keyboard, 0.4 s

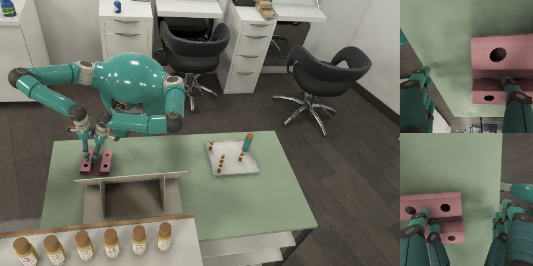R -374 1214 987, 7 100 7, -7 -6 100, 126, tips 0 -76 144, 12 74 147, -12 74 147. L -338 1239 991, -23 97 7, -4 6 -100, 126, tips 0 75 145, 12 -74 147, -12 -74 146. Base. Camera 1265, 10 73 68, 99 -13 0

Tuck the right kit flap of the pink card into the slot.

R> a12 r13 q1 L> d6 r15 q2
